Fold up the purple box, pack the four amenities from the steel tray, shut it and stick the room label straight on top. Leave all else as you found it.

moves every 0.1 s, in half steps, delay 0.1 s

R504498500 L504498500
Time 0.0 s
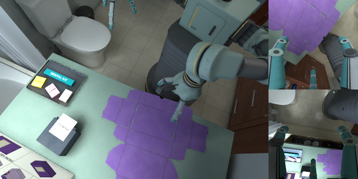C567 R485629401500600500571500429142t500418647i571541647m429541647e487596466 L544633301500600500429500571142t500582647i571459647m429459647e613590308

B502497505
B506488517
R500498500 B512477534
B518466550
B523458562
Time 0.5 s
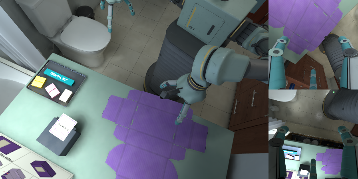C567 R478629390500600500578500437142t500418647i571541647m429541647e476596458 L547633297500600500422500563142t500582647i571459647m429459647e613590311

B526452570
B527450573
B527452572
L506496502 B524457565
B520464553
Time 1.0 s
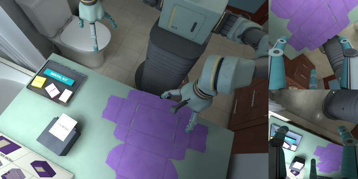C567 R462630365501600500591500458142t500418647i571541647m429541647e445596430 L552633291501600500409500542142t500582647i571459647m429459647e615590320

B514474538
B507486521
hold
hold
hold
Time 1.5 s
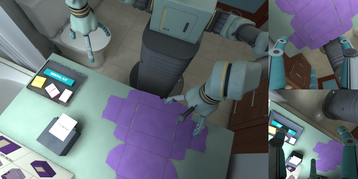C567 R461629359500600500593500463142t500418647i571541647m429541647e438595420 L554633290500600500407500538142t500582647i571459647m429459647e616589323

hold
hold
hold
hold
hold
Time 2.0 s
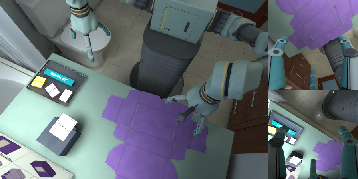C567 R460629359500600500593500462142t500418647i571541647m429541647e438596420 L554633290500600500407500538142t500582647i571459647m429459647e615589323

hold
hold
hold
R504500498t500501500i499500500m501500500 L502500500500496500500t500499500i499500500m501501500
R518508476496500498500t500509500i492496500m508496500 L502506496500470504500t500491500i492505500m508505500
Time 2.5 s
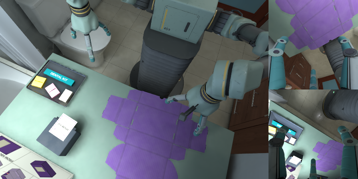C567 R461629359500600500593500462142t500418647i571541647m429541647e438596420 L554633290500600500407500537142t500582647i571459647m429459647e615589323

R533518452492500494500t500512500i490494500m510494500 L504514490498440508500t500488500i490506500m510506500
R545528429490500492500t500511500i491494500m509494500 L504522486498414512500t500489500i490506500m510505500
R553532419488500492500t500508499i491495499m509495499 L506526482500402514500t500492500i491505500m510505500
R555536417488502492500t500506500i491495500m509495500 L504528482502400514500t500494500i490505500m510505500
R553536419488502492500t500505500i491495500m509495500 L504528482504398516500t500495500i490505500m509506500
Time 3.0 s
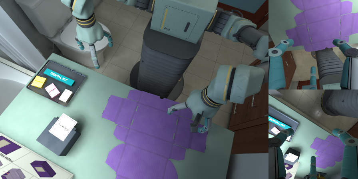C567 R468634346504600494593494463113t500434647i555532647m445532647e439600410 L554637287494600499401494488113t500566647i555468647m445468647e619595320

R553538421488502490500t500506500i490494500m510494500 L504528484504398516500t500495500i491506500m509506500
R551538419488500490500t500507500i490494500m510494500 L504530484506398516500t500493500i490506500m510506500
R553540419486500490500t500508500i492495500m508495500 L504530484508398516500t500492500i492505500
R551540419486500490500t500508500i496498500m504498500 L504532482510398518500t500491500i496502500m504502500
R551542421486502490500t500508500i497499500m503499500 L504532482512398518500t500492500i498501500m502501500
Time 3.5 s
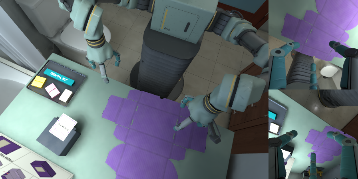C567 R479643328511598486592485463086t500446647i543525647m457525647e442607397 L554644283484599495437487424086t500554647i543475647m457475647e624602316

R551542421488502490500t500497500 L502534482514398518500t500503500i498501500
R551544421488502492500t500504500i488493498m512493498 L502534484516400518500t500496499i488507498m512507498
R551544421488500492500t500503500i500499500m500499500 L502536484518400520500t500497500i499500500m501501500
R549546421488500492500 L504536484520400520500t500496500i502499500e518562484
R549546421488500490500t500503500 L502536482520400522500t500497500
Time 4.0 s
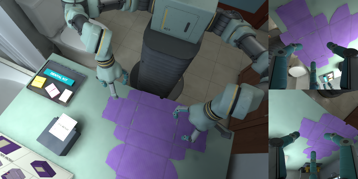C567 R488651314516597479590478463078t500450647i539523647m461523647e447615386 L554650279477597494493492401078t500550647i539477647m461478647e629612314

R549546423488500490500 L502538482522400520500
R549548423488502490500 L502540482524402522500
R549548423486502492500 L502540484526402522500
R547548423486502492500 L502540484528402522500
R547550425488500492500 L502540484528404522500
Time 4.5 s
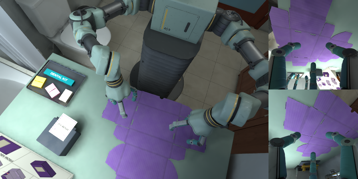C567 R498662297522593471588469465080t500452647i542524647m458524647e454624376 L554659275468594491560513421080t500548647i541476647m459477647e632624312

R545548429488500492500 L502542484530404522500
R533536450 L502544484532404524500
R520520472 L502542484532410524500
L500530488524434518500
L500516496514462510500
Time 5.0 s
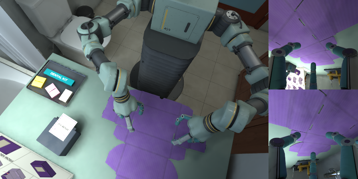C567 R503667288524591467587465466080t500452647i542524647m458524647e459630370 L554667272461591489588534467080t500548647i541476647m459476647e635635311

hold
hold
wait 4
R500496504 L500496504
R500494506 L498494504
hold
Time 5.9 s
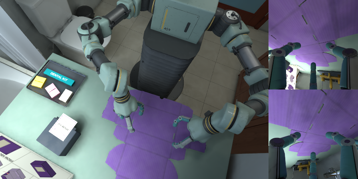C567 R503667288524591467587465466080t500452647i542524647m458524647e459630370 L554667271460591489590536474080t500548647i541476647m459476647e636636311

L498494504
L500496504
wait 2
R478508488 L508508478
R456520473 L513520454
R435532459 L519530430
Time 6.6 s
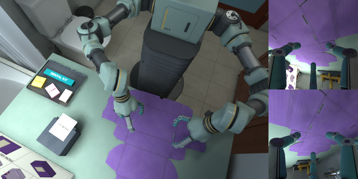C567 R501668287524591467587465467080t500452647i542524647m458524647e459630370 L555668269460591489590536474080t500548647i541476647m459476647e635636311

R431538455 L519536426
R448544467 L515544444
R470546482 L510548470
R490540496 L504542492
R502530504 L500528504
